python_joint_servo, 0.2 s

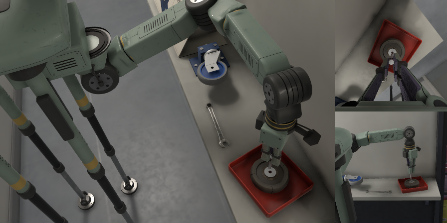R joints 0 112 86 88 68 94 -42, 596 -393 118, 0 0 -100, -74 -67 0, 11. Torso joints 619. Camera 333 -761 863, 5 62 -78, 96 -25 -13
arm.servo_j([-0.002, 1.954, 1.503, 1.536, 1.194, 1.643, -0.725])
arm.gripper.move(0.011)
torso.move(0.619)

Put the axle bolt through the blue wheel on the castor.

arm.servo_j([-0.159, 1.963, 1.425, 1.681, 1.170, 1.662, -0.989])
arm.gripper.move(0.006)
